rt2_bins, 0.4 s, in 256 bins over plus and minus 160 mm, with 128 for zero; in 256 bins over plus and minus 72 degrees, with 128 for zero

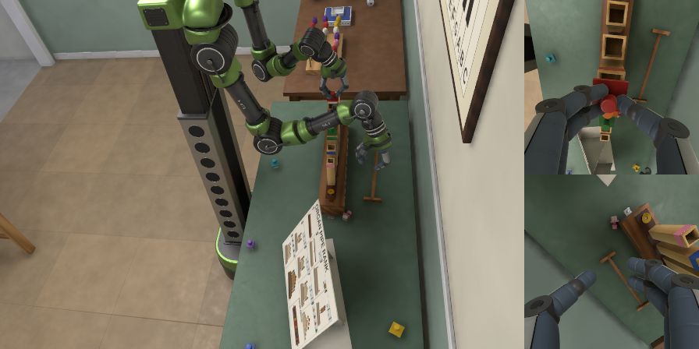R 535 -252 313, -15 3 -99, -84 52 14, 34, tips 0 -26 145, 12 25 146, -12 25 147. L 398 19 386, -1 0 -100, 100 0 -1, 8, tips 0 13 144, 12 -12 146, -12 -12 146. Base. Camera 495 -1275 1481, -21 62 -76, 98 16 -14

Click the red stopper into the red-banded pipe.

0 128 128 128 128 128 128 186 128 128 128 128 128 128 128 128 128 128 128 119 129 125 130 255 128 128 128 128 128 128 128 128 128 128 128 128
